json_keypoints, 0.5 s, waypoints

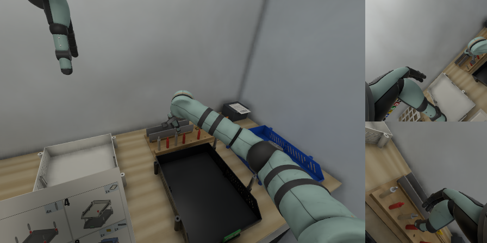R 675 -293 121, 0 -22 -97, 100 0 0, 30, tips 12 18 104, 18 61 105, 4 61 105. L 467 -3 479, -1 0 -100, -100 0 1, 81, tips 13 10 103, 18 -89 104, 3 -90 105. Base. Head -26 26. Camera 154 -42 550, 73 -39 -56, -44 -90 6
{"right": {"points": [674.8, -266.2, 238.0, 649.6, -292.9, 121.0, 700.1, -292.8, 121.0], "thumb": [12.4, 17.7, 104.4], "index": [17.8, 60.9, 105.4], "middle": [3.7, 60.8, 105.0]}, "left": {"points": [467.9, -3.4, 598.6, 416.9, -3.2, 478.8, 517.5, -3.0, 478.3], "thumb": [12.7, 10.3, 103.3], "index": [17.8, -89.0, 104.3], "middle": [3.4, -89.5, 105.2]}, "base": [0.0, 0.0, 0.000], "head": [-0.457, 0.461]}

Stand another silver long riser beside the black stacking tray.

{"right": {"points": [674.5, -266.5, 190.5, 648.5, -294.1, 73.9, 699.4, -294.0, 73.6], "thumb": [12.9, 17.8, 103.8], "index": [17.8, 61.2, 105.2]}, "left": {"points": [467.7, -3.3, 598.7, 416.8, -3.2, 479.0, 517.4, -3.0, 478.4]}}
